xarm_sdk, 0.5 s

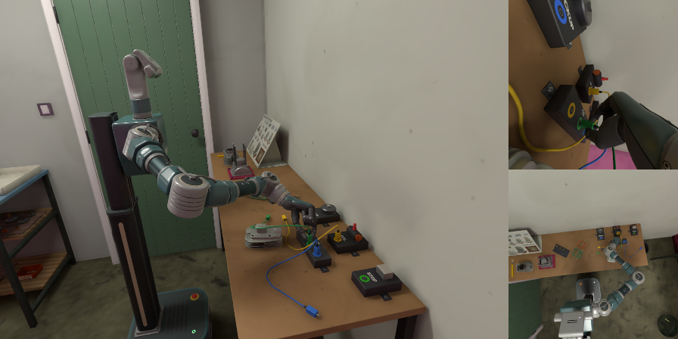R 586 -419 60, 0 -73 -69, 99 -9 8, 2, tips 16 35 124, 16 59 125, 7 45 63, -10 43 56, -22 42 51. Base. Camera 292 -1148 581, 15 93 -35, 98 -18 -5
arm.set_servo_cartesian([585.6, -418.5, 59.9, 173.0, 46.1, 80.0])
arm.set_gripper_position(18)
arm.move_thumb(15.5, 35.1, 124.1)
arm.move_index(15.7, 58.8, 125.2)
arm.move_middle(6.8, 45.3, 63.1)
arm.move_ring(-10.1, 42.7, 56.3)
arm.move_little(-21.9, 41.5, 51.1)
base.move(0.0, 0.0, 0.0)

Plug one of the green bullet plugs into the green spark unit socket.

arm.set_servo_cartesian([583.8, -420.2, 51.0, 179.5, 46.2, 84.7])
arm.set_gripper_position(0)
arm.move_thumb(19.6, 60.4, 113.1)
arm.move_index(20.7, 32.8, 113.4)
arm.move_middle(6.8, 45.2, 62.9)
arm.move_ring(-10.3, 42.4, 56.7)
arm.move_little(-21.6, 41.5, 50.8)
